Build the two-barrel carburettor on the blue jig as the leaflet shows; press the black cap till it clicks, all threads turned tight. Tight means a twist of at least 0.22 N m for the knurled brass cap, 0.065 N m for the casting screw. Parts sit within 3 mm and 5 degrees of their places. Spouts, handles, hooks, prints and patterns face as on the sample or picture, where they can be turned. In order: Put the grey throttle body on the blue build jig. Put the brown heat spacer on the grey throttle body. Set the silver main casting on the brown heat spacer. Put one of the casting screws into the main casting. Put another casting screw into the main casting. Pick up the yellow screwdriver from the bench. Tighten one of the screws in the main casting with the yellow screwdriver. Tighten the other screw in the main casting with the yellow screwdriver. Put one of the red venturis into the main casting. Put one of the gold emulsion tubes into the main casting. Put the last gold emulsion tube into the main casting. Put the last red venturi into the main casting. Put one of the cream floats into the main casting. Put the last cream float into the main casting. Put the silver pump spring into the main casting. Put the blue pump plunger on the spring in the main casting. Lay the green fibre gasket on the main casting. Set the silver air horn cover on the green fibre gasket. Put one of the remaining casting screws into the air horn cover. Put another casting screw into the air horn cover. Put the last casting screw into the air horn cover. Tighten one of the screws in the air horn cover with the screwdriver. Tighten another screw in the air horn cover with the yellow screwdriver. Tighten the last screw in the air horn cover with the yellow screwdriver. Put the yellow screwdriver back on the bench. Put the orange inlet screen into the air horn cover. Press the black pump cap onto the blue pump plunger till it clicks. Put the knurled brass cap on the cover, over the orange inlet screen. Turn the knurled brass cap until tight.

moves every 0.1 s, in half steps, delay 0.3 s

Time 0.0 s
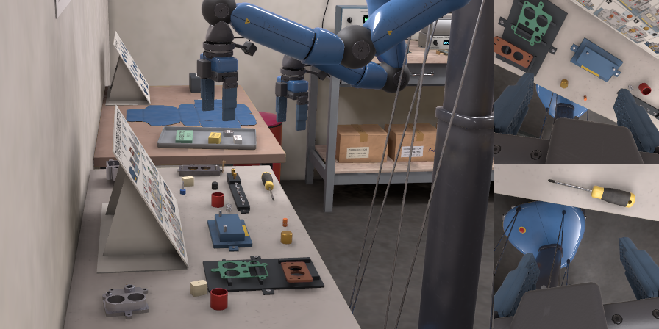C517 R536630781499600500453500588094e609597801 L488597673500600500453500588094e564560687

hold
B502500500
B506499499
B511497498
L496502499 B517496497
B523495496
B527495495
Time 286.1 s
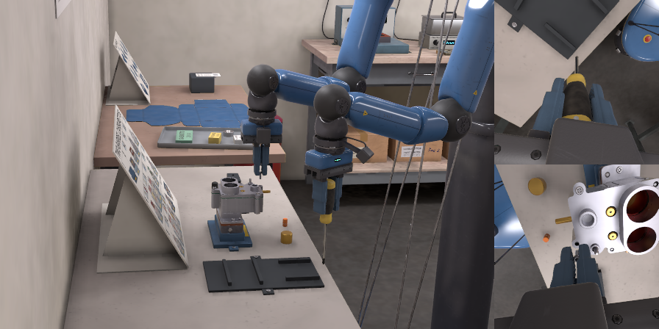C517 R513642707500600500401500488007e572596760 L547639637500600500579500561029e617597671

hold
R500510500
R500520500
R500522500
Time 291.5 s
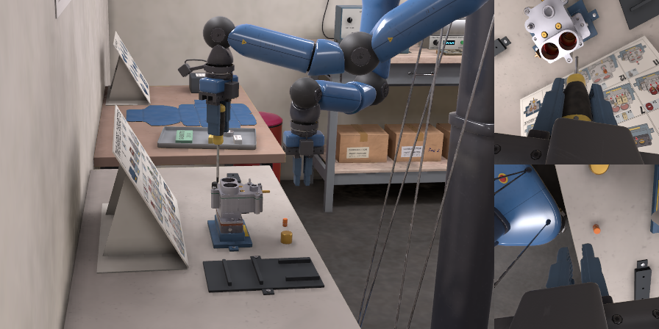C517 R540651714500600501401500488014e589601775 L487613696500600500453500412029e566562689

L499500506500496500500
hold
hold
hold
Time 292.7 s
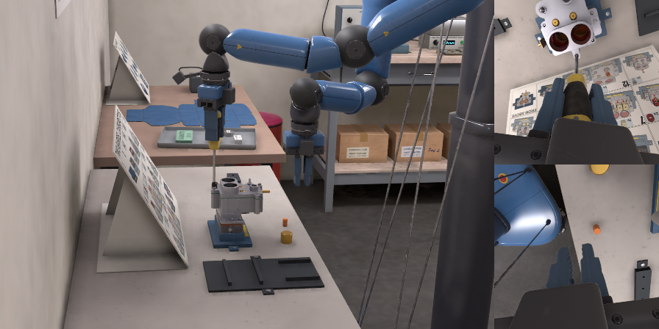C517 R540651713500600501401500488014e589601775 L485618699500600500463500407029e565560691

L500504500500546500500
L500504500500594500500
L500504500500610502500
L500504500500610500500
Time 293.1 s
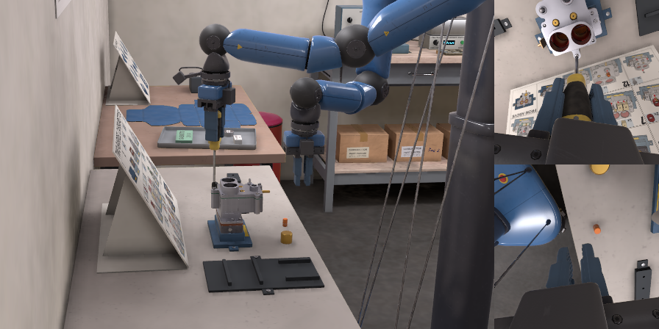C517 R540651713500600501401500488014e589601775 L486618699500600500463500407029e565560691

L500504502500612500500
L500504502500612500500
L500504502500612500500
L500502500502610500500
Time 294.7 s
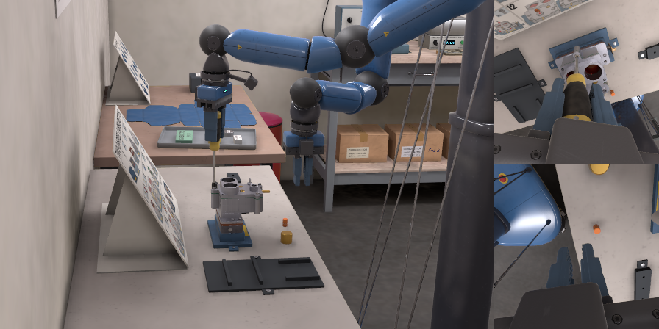C517 R540651713500600501401500488014e589601775 L485618699500600500558500582029e565560691

L502502499500610500500
L502502499498610500500
L502502499498610500500
L500502498498610500500
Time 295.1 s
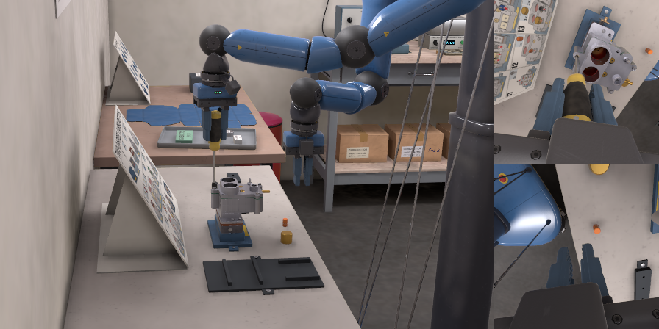C517 R540651713500600501401500488014e589601775 L485618699500600500599500512029e565560691

L500502498498610500500
L500502498498608500500
L500502498500594500500
L499502498500576500500
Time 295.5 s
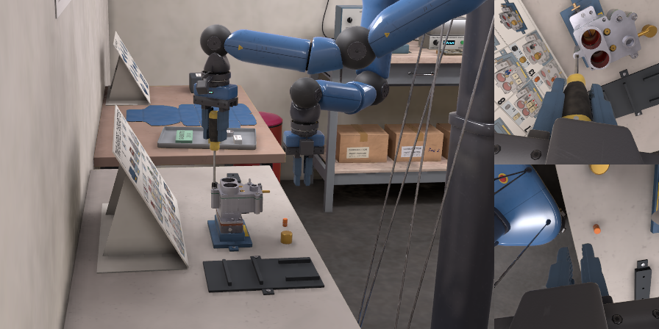C517 R540651713500600501401500488014e589601775 L486618699500600500575500434029e565561691

L500502500498546500500
L500502500
hold
hold
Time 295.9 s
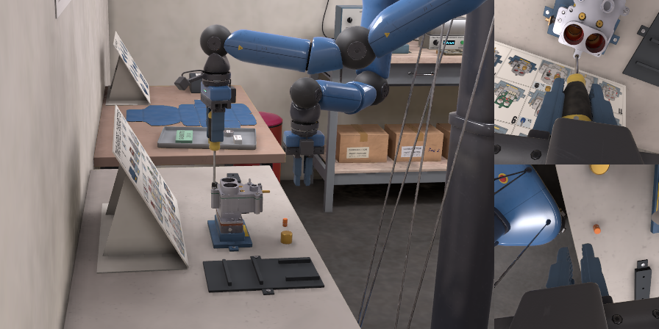C517 R540651713500600501401500488014e589601775 L486618699500600500520500402029e565560691

L500496498500490500500
L500490500500472500500
L500490500500436500500
L502494500500402500500
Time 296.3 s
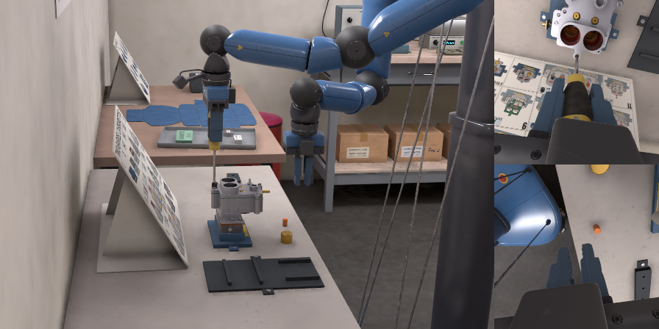C517 R540651713500600501401500488014e589601775 L486618699500600500518500402029e565561691

L502498500500388500500
L502498500500384500500
L500498500500384500500
L500500500500384500500
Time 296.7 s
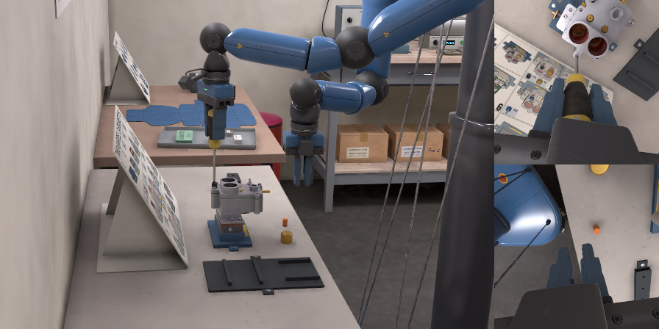C517 R540651713500600501401500488014e589601775 L486617699500600500567500426029e565561691

L500500500500384500500
L502498500500384500500
L502498500500384500500
L500498502500384500500
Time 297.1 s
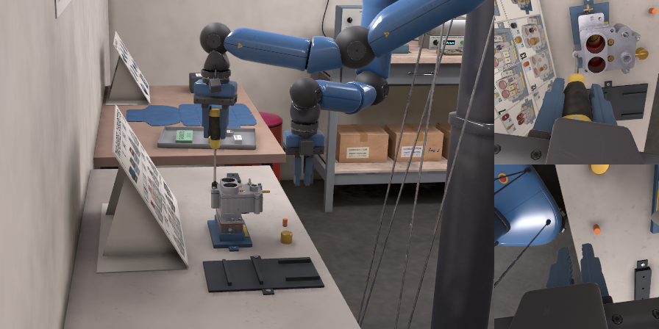C517 R540651713500600501401500488014e589601775 L486617699500600500600500505029e565560691

L500498502500384500500
L500498500500384500500
L500500500500384500500
L500500500500384500500
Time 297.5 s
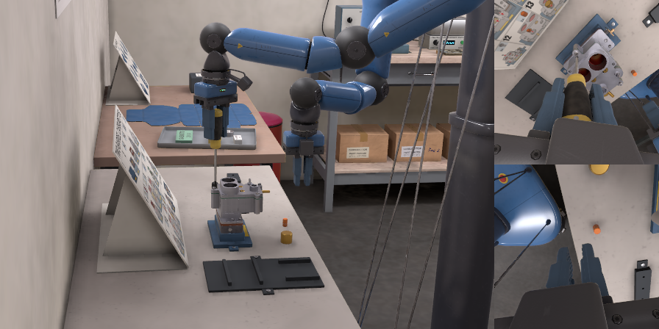C517 R540651713500600501401500488014e589601775 L486617699500600500568500574029e565560691

L500498500500384500500
L500498500500384500500
L500500500500382502500
L500500500500384502500
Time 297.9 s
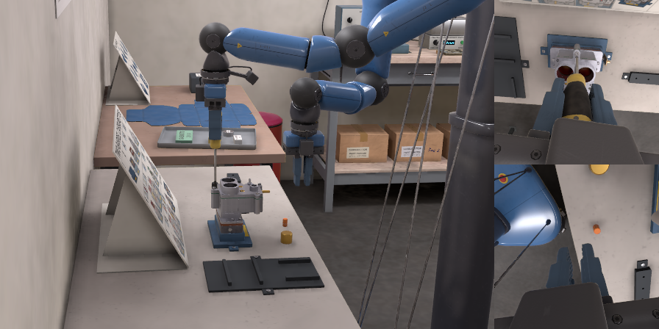C517 R540651713500600501401500488014e589601775 L486617699501600500476500597029e565560691

L500498500502384500500
L500498500502386500500
L500498500500404500500
L502500500500428500500
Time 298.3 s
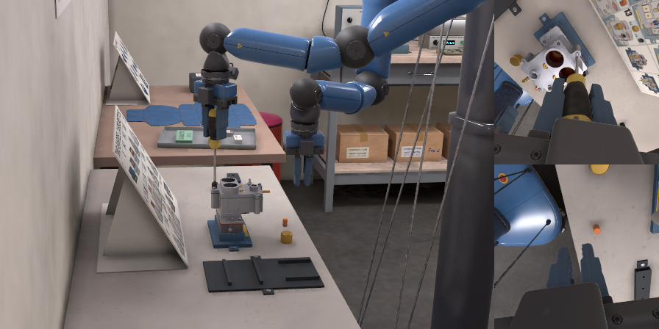C517 R540651713500600501401500488014e589601775 L486617699500600500415500552029e565560691

L500504500500460500500
L500508500
L500506500
L502506500
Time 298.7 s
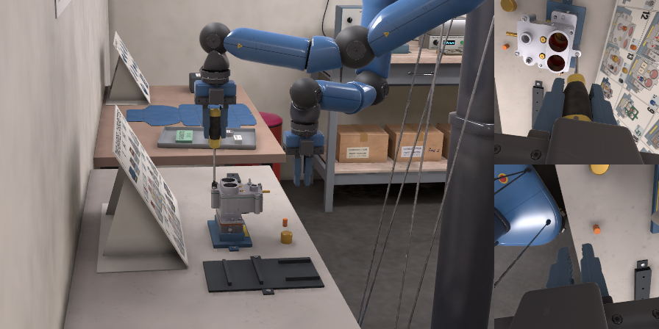C517 R540651713500600501401500488014e589601775 L486617699500600500402500483029e565560691

hold
hold
L502502500500550500500
L502502500500600500500
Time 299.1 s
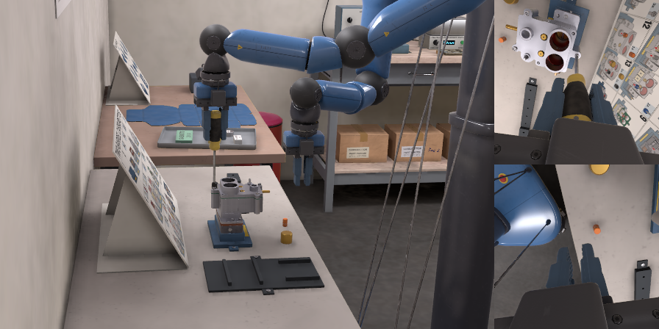C517 R540651713500600501401500488014e589601775 L486618699500600500403500477029e565560691

L500502500500616498500
L500502500500618498500
L502502500500618498500
L502502500500618500500
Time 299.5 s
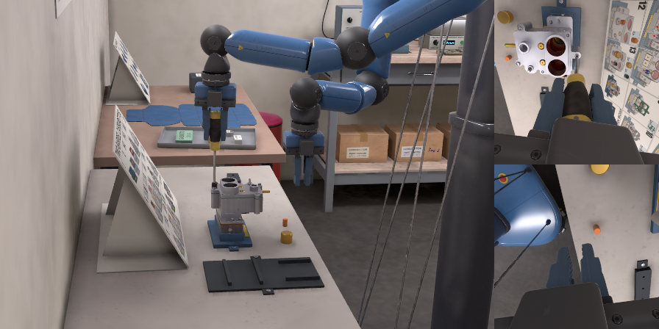C517 R540651713500600501401500488014e589601775 L486618699499600500403499524029e565560691

L502502500500618500500
L502502500500618498500
L501502502500618498500
L502502500500618498500
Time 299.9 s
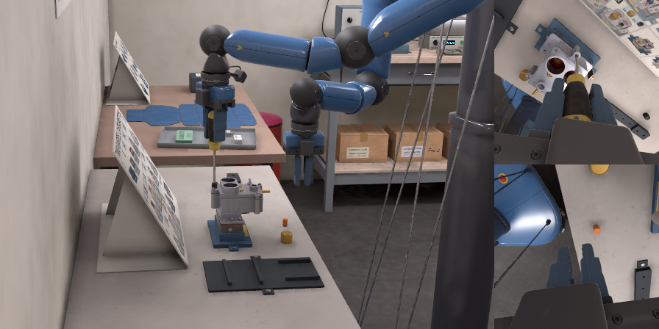C517 R540651713500600501401500488014e589601775 L485619699499600500458500591029e565561691

L502502500500618498500
L504502501500618498500
L504502501500618500500
L504502501500618500500
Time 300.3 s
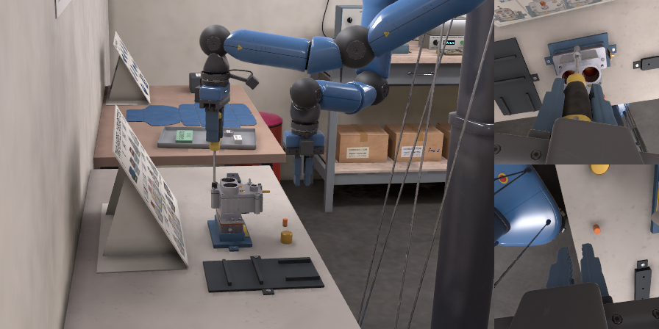C517 R540651713500600501401500488014e589601775 L485619699500600500535500594029e565560691

L502502500499618498500
L502502500499618498500
L502502499500618498500
L502502499500618500500
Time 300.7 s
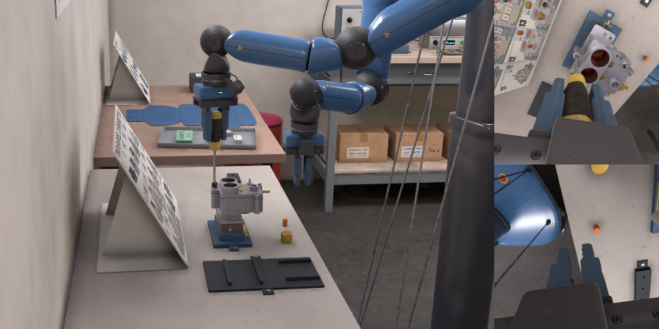C517 R540651713500600501401500488014e589601775 L486619699499600500595501531029e566561691

L502502499500618500500
L502502500498614500500
L500502500498600500500
L500502500500580498500
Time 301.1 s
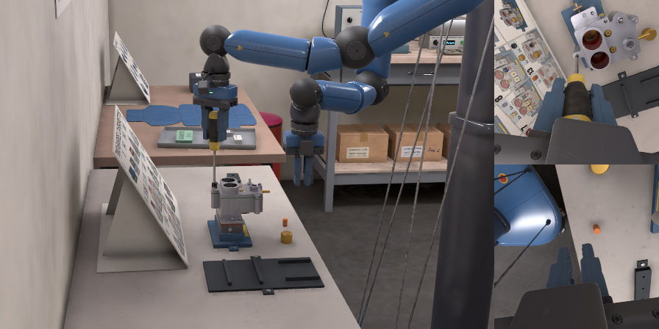C517 R540651713500600501401500488014e589601775 L486619699500600500584500445029e565561691

L500502498500546498500
hold
hold
hold
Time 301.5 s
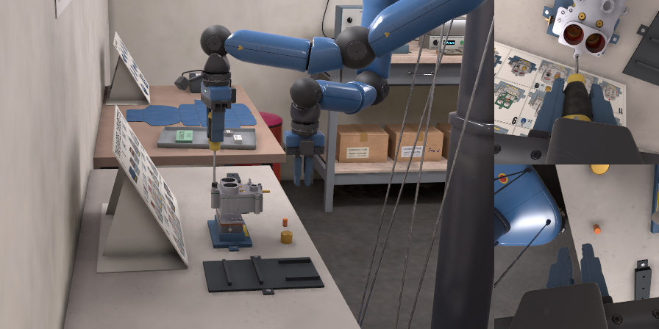C517 R540651713500600501401500488014e589601775 L486619699500600500520500402029e565560691

L502496500500488500500
L502490500500472500500
L500490500500438500500
L500494500500404500500
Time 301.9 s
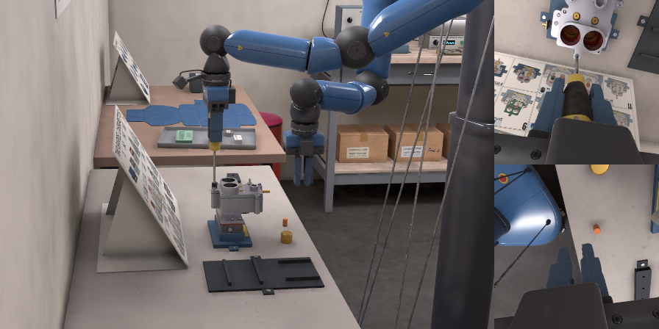C517 R540651713500600501401500488014e589601775 L486619699500600500517500401029e565560691

L500498500500386500500
L500498500500384500500
L500498500500384500500
L500498500500384500500
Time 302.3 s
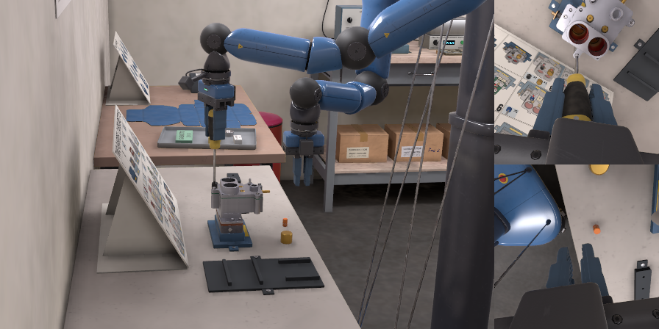C517 R540651713500600501401500488014e589601775 L486617699500600500559500419029e566561691

L500498500500384500500
L500498500500384500500
L500500500500384500500
L500500500500384500500
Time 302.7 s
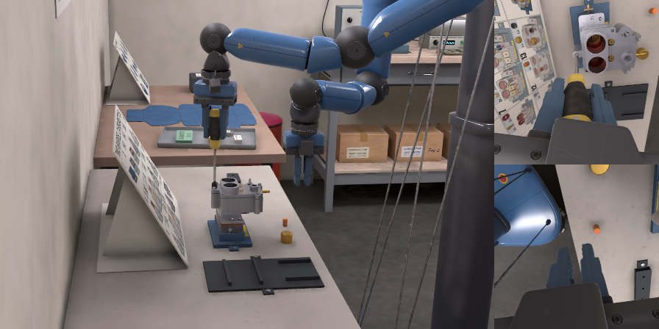C517 R540651713500600501401500488014e589601775 L486617699500600500600500505029e565560691

L502498500500384500500
L502498500500384500500
L500500500502384500500
L500500500502382500500
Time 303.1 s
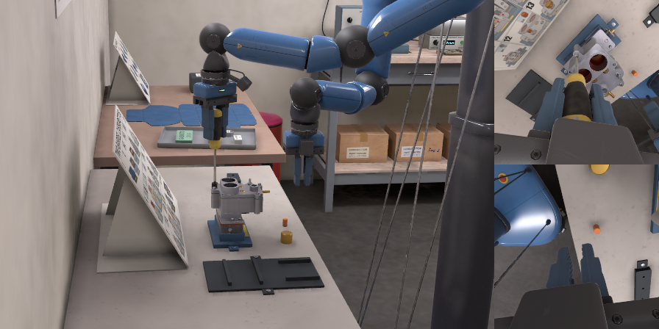C517 R540651713500600501401500488014e589601775 L486617699500600500560500580029e565560691

L500498500500382500500
L500498500500384500500
L500498500500384500500
L502500500500384500500
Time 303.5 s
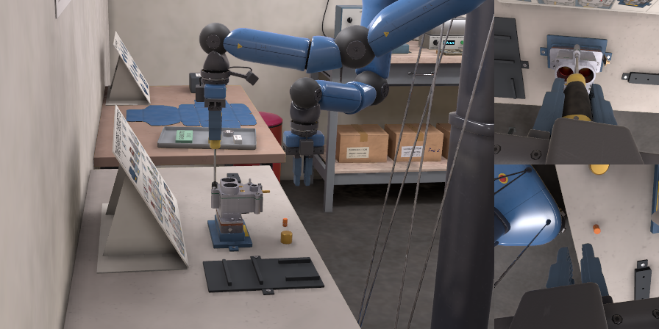C517 R540651713500600501401500488014e589601775 L486617699500600501486499599029e565560691

L502500500500384500500
L500500500500388500500
L500498500500404500500
L500498500500428500500
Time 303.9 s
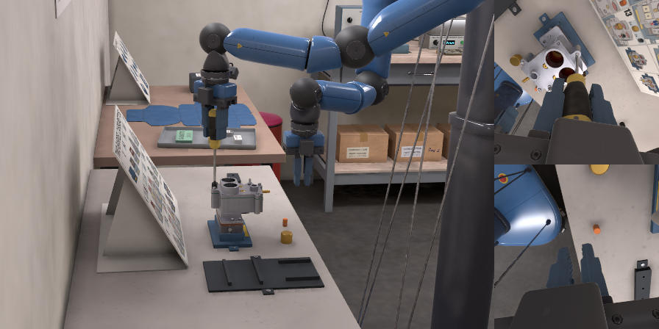C517 R540651713500600501401500488014e589601775 L486617699500600500409500542029e565560691

L502502500500460500500
L502506500
L500508500
L500506500500500500500
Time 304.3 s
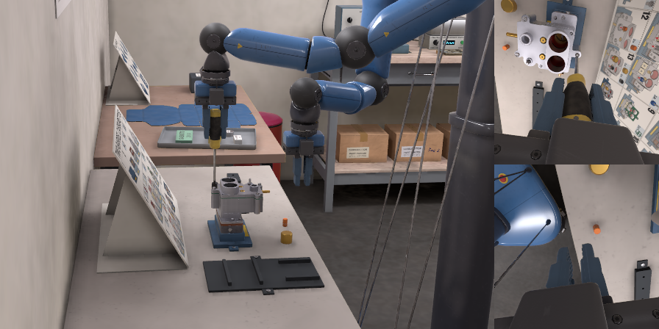C517 R540651713500600501401500488014e589601775 L486617699500600500401500483029e565560691

hold
hold
L502502500500550500500
L500502500500600500500
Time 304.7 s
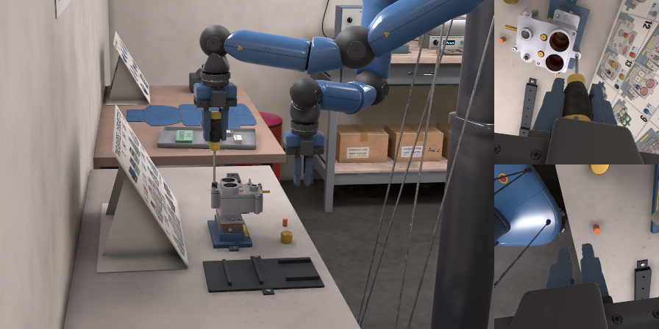C517 R540651713500600501401500488014e589601775 L486619699500600500403500477029e565560691

L500502500500616498500
L500502500500618498500
L502502500500620500500
L501502502500618500500
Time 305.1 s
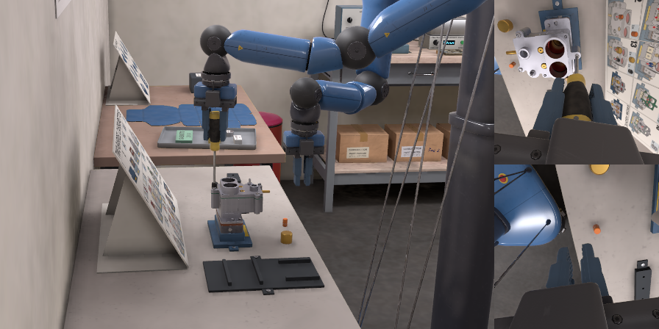C517 R540651713500600501401500488014e589601775 L486619699500600500406500535029e565560691

L501502502500618498500
L502502500500618498500
L502502500500618498500
L502502500500618498500
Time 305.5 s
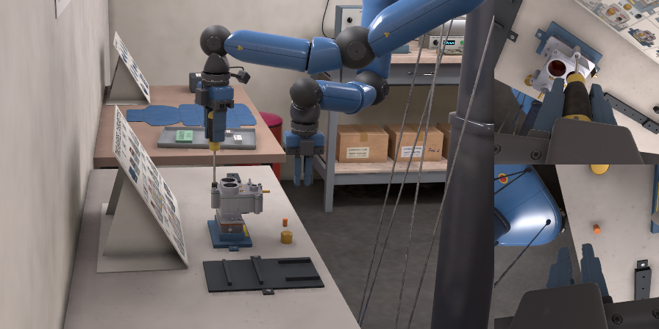C517 R540651713500600501401500488014e589601775 L485619699500600500469500595029e565560691

L502502500500616498500
L502502500500616498500
L502502500500618498500
L502502500500618500500
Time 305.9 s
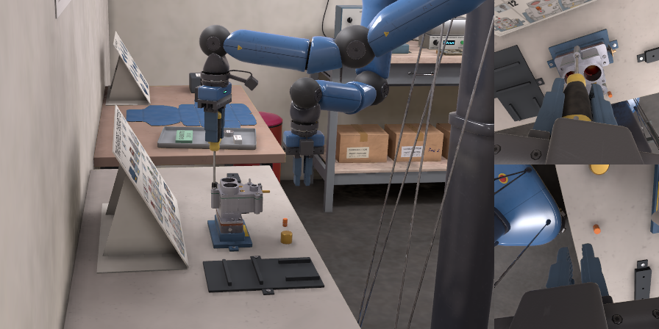C517 R540651713500600501401500488014e589601775 L485619699500600500555500584029e565560691

L504502501500618500500
L502502500500618500500
L502502500500618498500
L502502500500618498500
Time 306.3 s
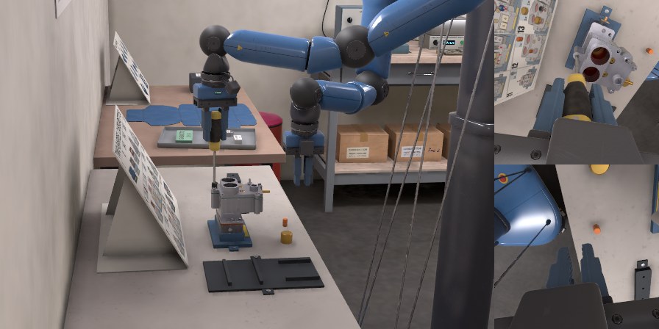C517 R540651713500600501401500488014e589601775 L486619699499600500600501510029e565560691

L502502499500618500500
L502502499500616500500
L502502500500600500500
L500502500498578500500
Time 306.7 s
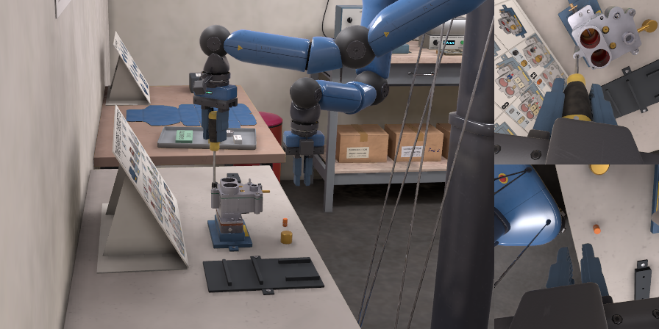C517 R540651713500600501401500488014e589601775 L486619699500600500570500428029e565561691

L500502500500544498500
L500502498500516498500
hold
hold
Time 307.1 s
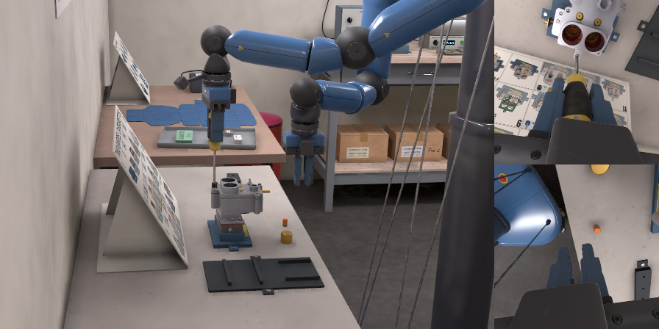C517 R540651713500600501401500488014e589601775 L486619699500600500519500402029e565560691

L502496500500488500500
L502490500500472500500
L500490500500438500500
L500494500500402500500
